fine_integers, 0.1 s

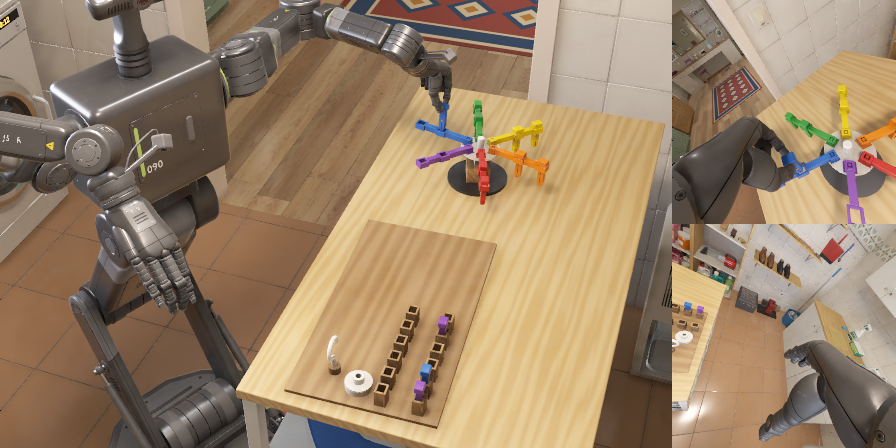R 430 -256 378, 0 0 -100, 100 0 0, 96, tips 15 -12 123, 21 106 124, 4 106 125, -13 107 122, -28 104 102. L 182 652 172, 17 4 -98, 26 -97 0, 4, tips 15 -35 124, 16 -62 125, 7 -45 62, -10 -43 56, -22 -42 51. Base. Camera 1416 -774 1352, -58 51 -63, 68 73 -3
43021,-25586,37838,-22225,-22203,33,9600,1495,-1203,12307,2112,10565,12424,395,10633,12532,-1255,10668,12163,-2815,10436,10223,18230,65220,17248,-30814,-4091,-2740,354,1527,-3480,12410,1554,-6181,12495,676,-4488,6228,-1004,-4291,5599,-2189,-4151,5106,0,0,0

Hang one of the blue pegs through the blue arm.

43043,-25584,37829,-22218,-22196,41,9600,1492,-1200,12307,2112,10562,12425,393,10631,12533,-1256,10666,12164,-2816,10434,10224,18177,65243,15344,-30812,-4105,-2745,0,1621,-4662,11989,1725,-5053,12150,673,-4490,6220,-1014,-4316,5577,-2153,-4152,5109,-8,15,-2
